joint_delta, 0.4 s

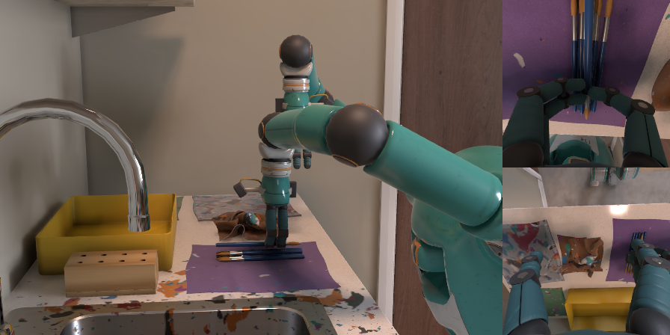R joints 142 80 -63 110 128 -115 -17, 386 -209 176, -1 0 -100, 0 100 0, 126, tips 0 -75 146, 12 74 147, -12 74 147. L joints 148 41 -93 95 -63 82 -10, 465 -32 25, 4 0 -100, 0 -100 0, 3, tips 0 11 129, 12 -9 130, -12 -8 130. Torso joints 332. Base. Camera 637 1159 412, -11 -98 -18, -99 11 -1

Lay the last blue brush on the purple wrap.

L492498497502497495501497t500498499i500502499m500502499 B500500500
